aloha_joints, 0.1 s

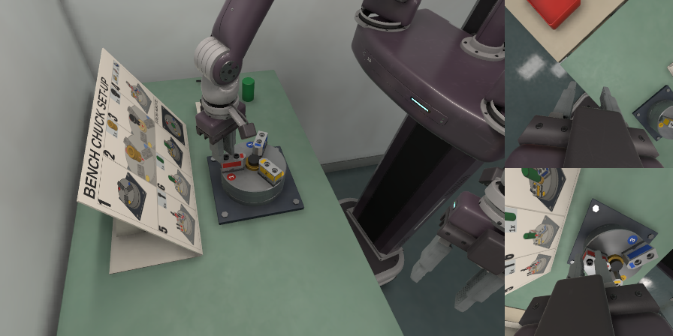R joints -15 44 27 71 0 37 79, 510 -67 126, 0 0 -100, -90 -44 0, 23. L joints 30 2 33 128 -14 -3 13, 337 348 229, 30 17 -94, 49 -87 0, 48. Torso joints 813. Base. Camera 633 372 624, -26 -58 -77, -93 37 4
[0.529, 0.028, 0.570, 2.229, -0.236, -0.044, 0.223, 0.51, -0.262, 0.773, 0.478, 1.245, 0.003, 0.639, 1.378, 0.25, 0.813, 0.000, 0.000, 0.000]

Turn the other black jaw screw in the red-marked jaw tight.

[0.529, 0.029, 0.569, 2.229, -0.236, -0.044, 0.224, 0.51, -0.265, 0.785, 0.469, 1.229, 0.004, 0.655, 0.953, 0.29, 0.813, 0.000, 0.000, 0.000]
